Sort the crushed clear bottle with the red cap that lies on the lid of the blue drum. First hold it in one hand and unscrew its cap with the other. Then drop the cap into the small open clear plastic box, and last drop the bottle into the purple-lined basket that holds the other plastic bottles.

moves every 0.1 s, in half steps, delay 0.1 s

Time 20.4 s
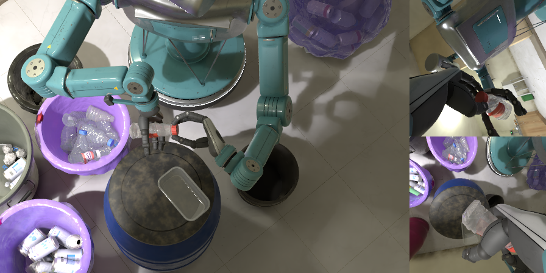C571 R481887376507547412529583547065t515506624i521589626m504583626e409866419 L497878386402519510496530405022t516471624i524434625m507435626e569905412

Rm500495500
Rm500494500
Rm500494500
Rm500494500
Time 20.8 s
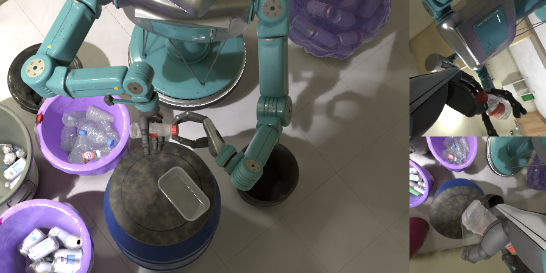C571 R481887376507547412529583547064t515505625i521589626m504577626e409866419 L497878386402519510496530405022t516471624i524434625m507435626e569905412

Rm500494500
Rm500494500
Rm500494500
Rm500494500
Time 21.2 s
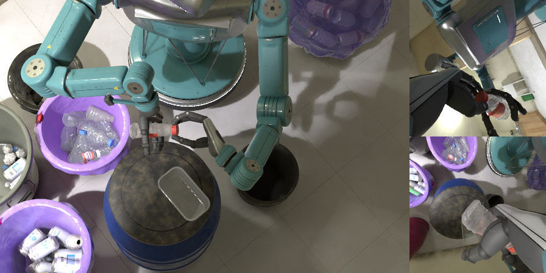C571 R481887376507547412529583547060t515505625i521589626m504570626e409866419 L497878386402519510496530405022t516471624i524434625m507435626e569905412

Rm500494500
Rm500494500
Rm500494500
Rm500494500
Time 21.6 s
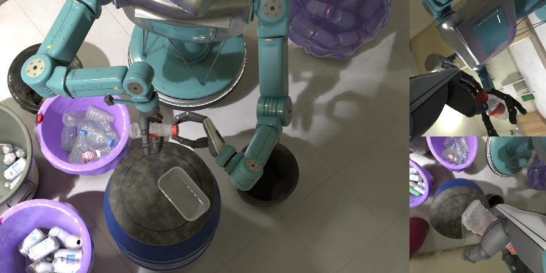C571 R481887376507547412529583547056t515505625i521589626m504562626e409866419 L497878386402519510496530405022t516471624i524434625m507435626e569905412

Rm500499500
Rt500507500i500496500m500499499 Lt501483495i499508498m499509496
Rt500508500i500495500
Rt500508500i500495500m500498499
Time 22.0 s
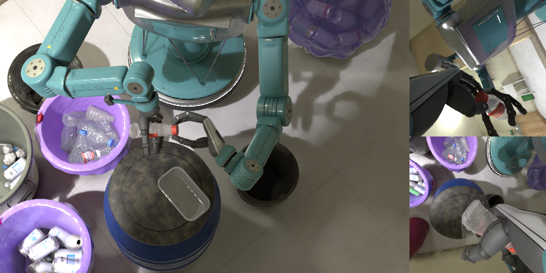C571 R481887376507547412529584546053t515506625i521589626m504559626e409866419 L497878386402519510496530405022t516471624i524434625m506435626e569905412

Rt500507500i500494500m500495499
Rt500506500i500494500m500493499
Rt500506500i500494500m500493499
Rt500506499i500495499m500494499
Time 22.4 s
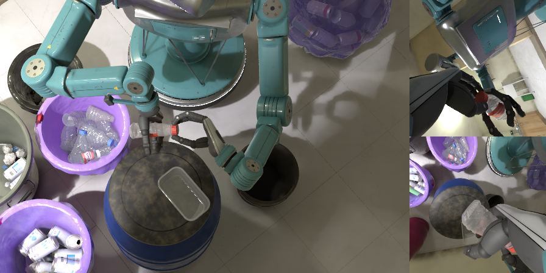C571 R481887376507547412529584546040t515514625i521582626m504555625e409866419 L497878386402519510496530405022t516471624i524434625m506435625e569905412

Rt500506499
Rt500506499i500497500
hold
Rt500505500i500498500m501496499
Rt500510499i500493499m501493498
Rt500511499i500492499m501490498
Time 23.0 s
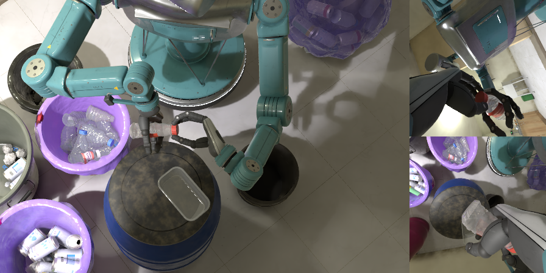C571 R481887376507546412529584546029t516520624i521576625m504551625e409866419 L497878386402519510496530405022t515471624i524434625m506435625e569905412

hold
Rt500509499i500496500m500491497
R498500499
Rt500509498i500497499m500491495
hold
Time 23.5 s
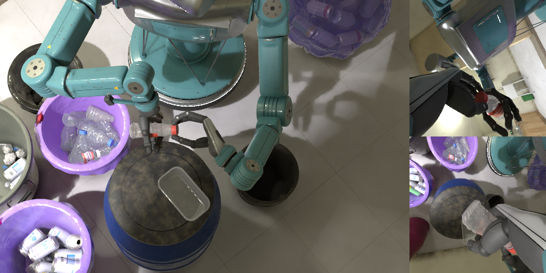C571 R481887376507546412529584546018t516526623i521569624m503548625e409866419 L497878386402519510496530405022t515471624i524434625m506435625e569905412

Rt500510498i500496499m502491496
hold
Lt502479494i499511497m500511496
Rt499509499i500497500m501494497 Lt504467486i498517494m500517492
Rt500510499 Lt505461481i497520492m500520490
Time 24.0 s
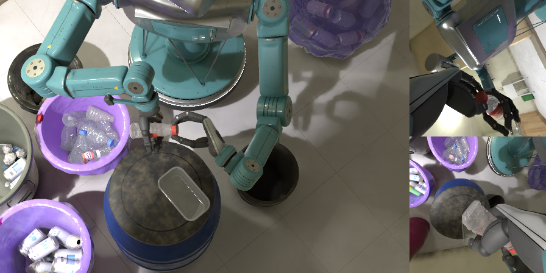C571 R481887376507546412529584546012t516529622i521566623m504546624e409866419 L497878386402519510496530405022t515471624i524434625m506435625e569905412

Rt500510498i500496499m501493497 Lt505460481i497521492m499521490
L500502500502500501500
L500502500506498500500i496521492
Rm503492496 L500502500511498499500t506461481
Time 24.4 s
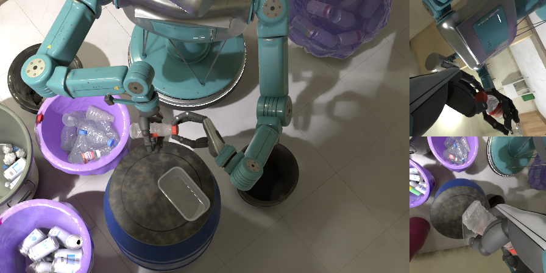C571 R481887376507546411529584546009t515532621i521565623m502547624e409866419 L497878386402519510496531405020t514470624i526435625m504436625e569905412

L500502500515498500500
Rt499506499m501491495 L501500498515496500500
Ri499499500m498493497 L503498499515496500500
L503500499515496500500
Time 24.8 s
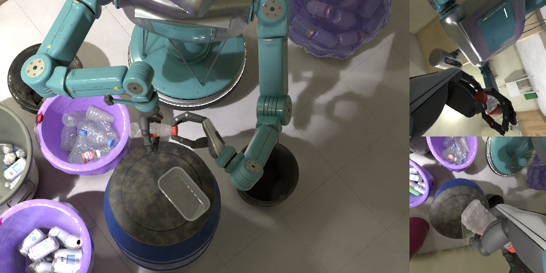C571 R481887376507547412530583547008t516531621i522564623m507546623e409866419 L497878386402518509499540408020t513470624i524435625m504436625e569907413

L503500499515496500500
Rt500508499i500499500m499491495 L501500498515496499500
L501500498515496499500
L501500498513496500500
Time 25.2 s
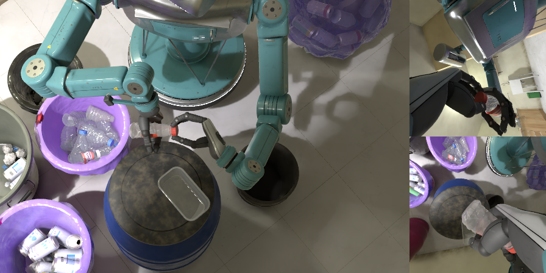C571 R481887376507547412530583547009t515531621i520564623m506546623e409866419 L497878386402518508501549413019t511470624i524435625m504436625e569909415

Rm499494498 L503500499510498501500t511461481
L503500499510498501500
L502500501511496499500
Rm500490495 L502500501511496499500
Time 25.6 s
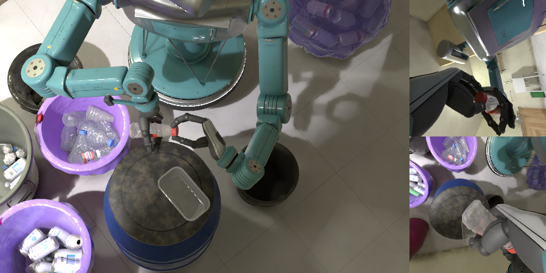C571 R481887376507547412529583547009t516531621i521564623m504546624e409866419 L497878386402517508503555417019t510469624i525435625m503436625e570911416

L500500500511496499500
Rm500492496 L501500498511496499500t513461481i496521491m502521489
L503500499510496501500
L502500501511498499500
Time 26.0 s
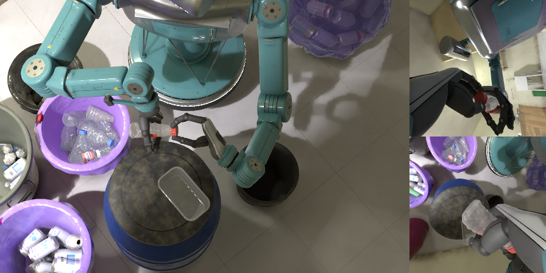C571 R481887376507547412529583547009t516531621i521564623m506545624e409866419 L497878386402517507505560420019t510469624i525436625m505436625e570912418

L502502501511498499500t514460481e510506507
L502504501511498499500
L502504501513496500500
L502502501513496500500t514460480m495520490
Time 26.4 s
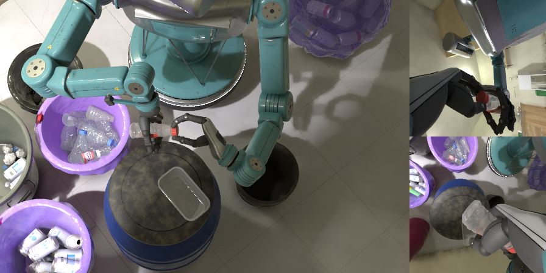C571 R481887376507547412529584547009t515531621i521564623m504546624e410866419 L497878386402516506506567426020t512470624i525435625m510436625e571913419

R500496500 L502502501515496499500
L502504501515496499500
L502504501515496500500t515461480i495524490m501514493
L502502501515496500500
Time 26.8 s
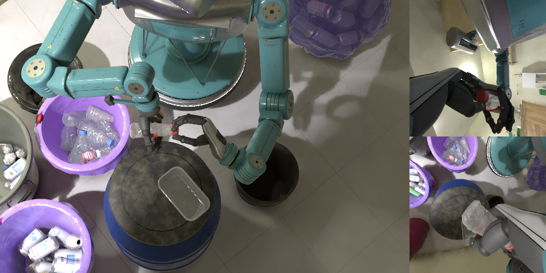C571 R481887376507547412529584547009t515531621i521564623m504546624e410866419 L497878386401516505509573432016t512468624i525433625m503442623e572915421

L501502503515496499500
L501504503515496499500i495526490
L501506503513498498500t513466482i495530488m501505498
L501504503513498500500t512469483i495534486m501497502
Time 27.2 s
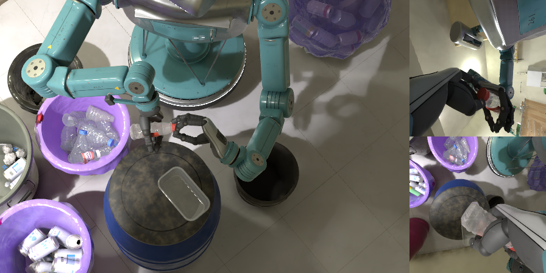C571 R481887377507547412528584547009t514532621i521564623m504546624e410866419 L497878386401516504511579439008t514463622i525429626m505451618e573917423

Rt501506500 L501502503515496500500t511471485i498534487m500503499
Rt501510498i500492498m501490494 L499502502515496500500t497487493i504513496m500503499
Rt501510498i500490498 L500500500513496498500t496485492i503513496m500505498
Rm501492496 L500500500513496500500t491513508i506494503m502492508
